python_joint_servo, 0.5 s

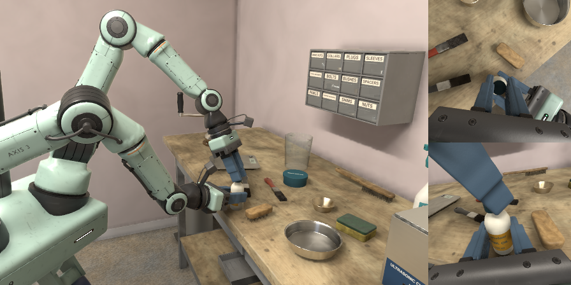R joints -49 68 -5 93 164 45 -8, 344 372 44, 46 86 -24, 88 -47 0, 37. L joints -36 5 -65 117 17 23 130, 346 372 105, 44 -3 -90, -5 -100 1, 23. Torso joints 274. Camera 642 -425 467, -40 86 -30, 91 42 0
right.servo_j([-0.847, 1.186, -0.093, 1.617, 2.861, 0.792, -0.132])
right.gripper.move(0.037)
left.servo_j([-0.630, 0.088, -1.137, 2.042, 0.296, 0.402, 2.266])
left.gripper.move(0.023)
torso.move(0.274)

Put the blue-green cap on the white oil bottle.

right.servo_j([-0.848, 1.185, -0.093, 1.617, 2.862, 0.790, -0.132])
right.gripper.move(0.032)
left.servo_j([-0.642, 0.090, -1.146, 2.044, 0.277, 0.397, 2.284])
left.gripper.move(0.036)
